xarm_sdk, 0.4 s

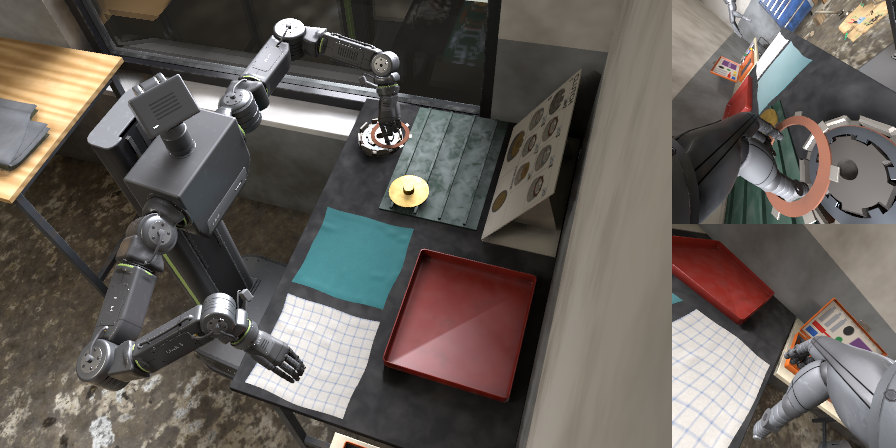R 460 -332 173, 0 0 -100, 100 0 0, 81, tips 13 -10 103, 18 89 104, 3 90 105, -11 90 102, -24 88 86. L 391 448 75, 15 4 -99, -26 96 0, 44, tips 13 -4 105, 13 -83 106, 5 -37 63, -8 -34 56, -18 -33 50. Base. Camera 949 -679 1422, -35 47 -81, 90 42 -14
right.set_servo_cartesian([459.7, -331.9, 173.0, -179.9, 0.0, 90.1])
right.set_gripper_position(850)
right.move_thumb(12.5, -10.4, 103.3)
right.move_index(17.7, 89.0, 104.3)
right.move_middle(3.3, 89.6, 105.3)
right.move_ring(-10.5, 89.9, 102.2)
right.move_little(-23.7, 87.8, 85.8)
left.set_servo_cartesian([390.6, 448.1, 75.2, 180.0, 8.9, -164.8])
left.set_gripper_position(459)
left.move_thumb(13.4, -3.6, 105.2)
left.move_index(12.8, -82.9, 105.8)
left.move_middle(5.2, -36.6, 62.5)
left.move_ring(-8.2, -33.7, 55.7)
left.move_little(-18.2, -33.0, 50.1)
base.move(0.0, 0.0, 0.0)

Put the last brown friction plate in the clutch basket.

right.set_servo_cartesian([460.0, -332.2, 173.0, -179.9, 0.0, 90.1])
left.set_servo_cartesian([345.5, 472.9, 54.7, 179.9, 8.4, -167.2])
left.set_gripper_position(847)
left.move_thumb(12.4, 26.5, 94.9)
left.move_index(13.4, -110.1, 90.9)
left.move_middle(5.2, -36.7, 62.2)
left.move_ring(-8.3, -33.7, 56.0)
left.move_little(-18.1, -33.1, 50.2)
